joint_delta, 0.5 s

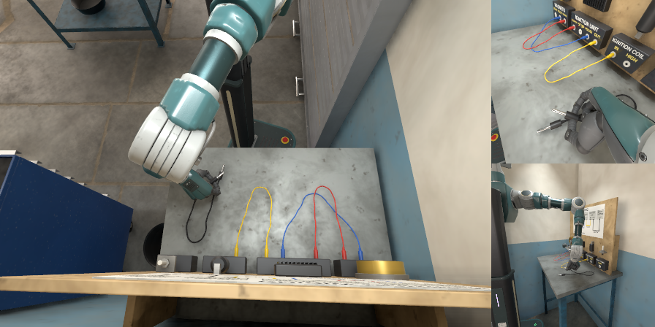R joints -43 86 -75 95 -89 -62 -142, -7 -429 862, 10 48 -87, 79 -57 -22, 2, tips 18 34 106, 20 58 107, 7 44 64, -10 41 57, -21 40 52. Torso joints 867. Base. Camera 232 -627 1705, -18 32 -93, 93 36 -5

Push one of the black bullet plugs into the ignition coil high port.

R514563520621793538646498t502516491i502483490m500501499r499502499l500501499 B500500500
